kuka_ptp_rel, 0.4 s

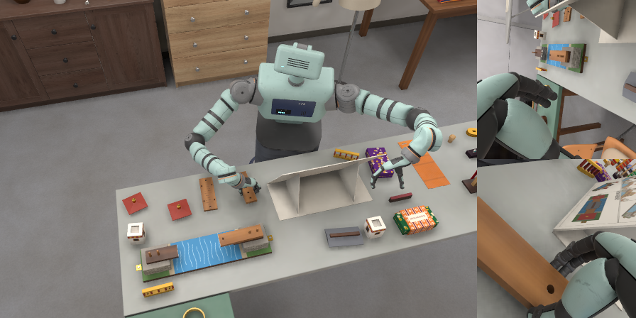R joints 54 49 -27 101 134 -113 -26, 475 -163 24, 0 0 -100, -39 92 0, 45, tips 13 9 104, 18 66 105, 3 66 105. L joints 97 81 -46 77 -92 98 76, 606 321 327, 49 4 -87, -1 100 4, 81, tips 12 9 104, 18 -87 104, 4 -88 105. Torso joints 141. Base. Camera 1451 -109 1445, -63 -6 -78, -10 99 0

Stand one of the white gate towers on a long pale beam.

R: PTP_REL {A1 6.80, A2 3.16, A3 1.27, A4 -4.25, A5 3.64, A6 0.61, A7 7.89}
R: GRIP(29.6)
R: SET_thumb({thumb_x 1.0, thumb_y 9.4, thumb_z -3.0})
R: SET_index({index_x -0.6, index_y -5.6, index_z -1.8})
R: SET_middle({middle_x 0.2, middle_y -2.3, middle_z -0.5})
L: PTP_REL {A1 -3.35, A2 -1.34, A3 -2.69, A4 -3.84, A5 0.77, A6 2.50, A7 6.07}
